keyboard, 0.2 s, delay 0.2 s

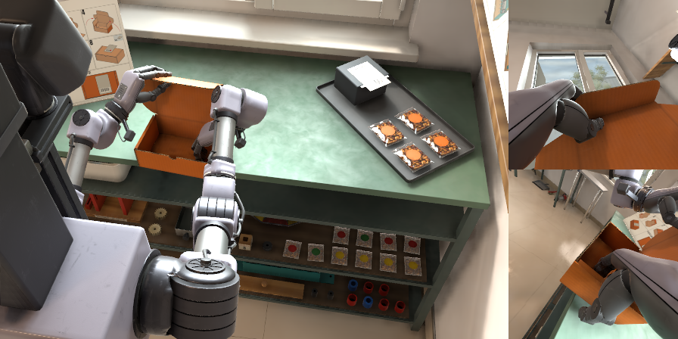R -126 1048 938, 3 100 0, -98 3 18, 56, tips 15 12 124, 24 83 125, 5 83 125, -14 82 122, -36 83 110. L -252 877 1069, 75 26 61, -8 95 -31, 4, tips 22 -41 122, 22 -64 128, 5 -57 129, -11 -52 122, -29 -50 110. Base. Camera 1866, -1 76 65, 100 2 0

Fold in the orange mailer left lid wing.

R> z7 L> f1 w3 i8 l2 x4
